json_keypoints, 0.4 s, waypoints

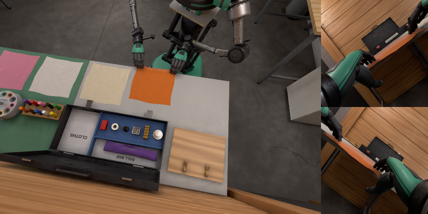R 473 -47 782, 53 49 -69, 50 48 72, 70, tips 15 4 125, 21 89 126, 4 89 125, -12 90 122, -27 91 108. L 378 135 781, 71 18 -68, -66 -16 -73, 70, tips 15 -5 124, 21 -89 125, 4 -89 125, -13 -90 122, -28 -91 108. Base. Camera 899 424 1687, -28 -20 -94, -62 79 1
{"right": {"points": [409.7, -105.4, 865.0, 450.8, -68.4, 749.5, 496.0, -25.6, 814.0], "thumb": [15.2, 4.4, 124.6], "index": [21.1, 89.2, 125.8], "middle": [4.3, 88.8, 125.3], "ring": [-12.5, 90.3, 121.7], "little": [-27.2, 91.3, 108.5]}, "left": {"points": [293.3, 113.4, 863.3, 348.3, 127.8, 748.6, 407.8, 142.3, 813.9], "thumb": [14.6, -4.6, 124.5], "index": [21.2, -88.9, 125.2], "middle": [4.3, -89.3, 125.5], "ring": [-12.6, -89.9, 121.7], "little": [-27.6, -91.4, 108.4]}, "base": [0.0, 0.0, 0.000]}

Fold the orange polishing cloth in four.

{"right": {"points": [415.5, -102.5, 868.8, 456.6, -63.8, 755.2, 499.1, -24.4, 813.9], "thumb": [15.2, 7.8, 124.6], "index": [21.1, 87.5, 126.0], "middle": [4.3, 86.4, 125.3], "ring": [-12.5, 85.7, 121.7], "little": [-27.2, 87.8, 109.5]}, "left": {"points": [300.7, 116.7, 868.7, 358.4, 131.7, 758.0, 409.5, 144.1, 811.8], "thumb": [15.1, -12.7, 124.5], "index": [20.9, -82.8, 125.2], "middle": [4.3, -85.1, 125.5], "ring": [-12.6, -83.9, 121.7], "little": [-27.6, -86.5, 109.4]}, "base": [0.2, 0.0, 0.000]}
